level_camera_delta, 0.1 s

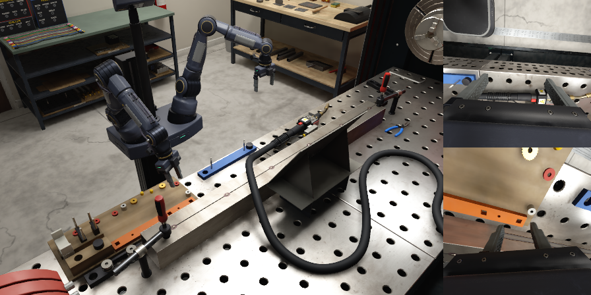R -218 1007 1148, 26 96 -13, 45 0 90, 50. L 211 889 1780, 0 100 0, 77 0 64, 110. Base. Camera 1988, -1 59 81, 100 2 0

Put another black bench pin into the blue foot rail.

R463499460500511502500 L500500500500500500500 B500500500
